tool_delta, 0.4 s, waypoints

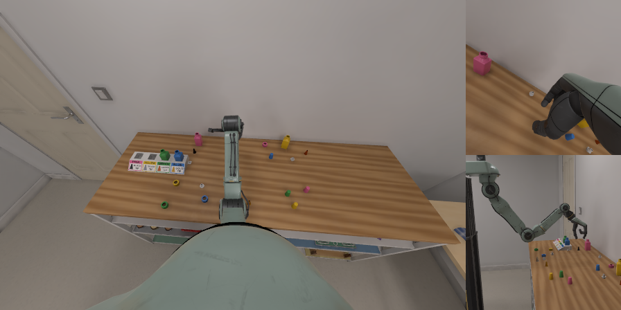R -2 635 624, 0 100 1, 18 0 98, 23, tips 20 26 149, 20 84 150, 8 53 90, -13 48 80. Base. Head 5 50. Camera 818, 0 77 64, 100 0 0

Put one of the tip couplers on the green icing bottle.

R351531478500500500501t500501500i500502500m500500500r500500501 B500500500 E501500
